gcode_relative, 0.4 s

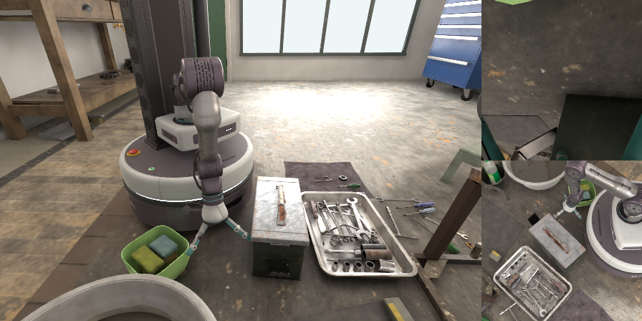R 369 -141 105, 23 -11 -97, -7 99 -13, 119, tips 0 -99 102, 86 50 102, -84 49 104. Camera 796 -430 656, -65 58 -48, 67 74 -1

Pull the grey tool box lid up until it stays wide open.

G91 G1 X6.4 Y2.5 Z27.4 A-0.1 B-0.2 C0.9 S119.3
M100 (middle) -2.9 1.4 -4.6
